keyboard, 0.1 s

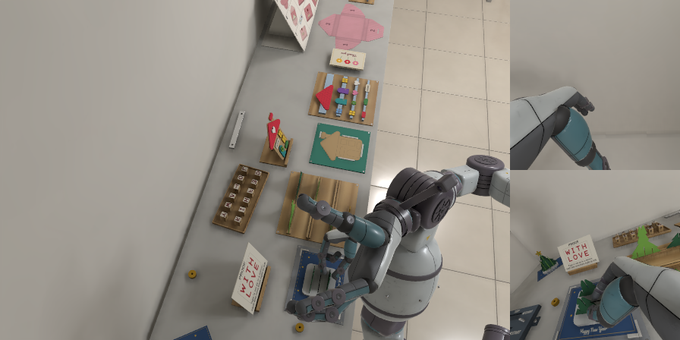R 201 1268 475, -30 61 -74, -89 11 45, 4, tips 21 41 153, 24 76 155, 9 54 93. L 61 578 241, -92 -39 -6, 7 -30 95, 119, tips 21 14 152, 30 -130 154, 6 -130 154. Base. Camera 1314, -1 83 55, 100 2 0

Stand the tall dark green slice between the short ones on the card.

R> d2 r8 w12 x1
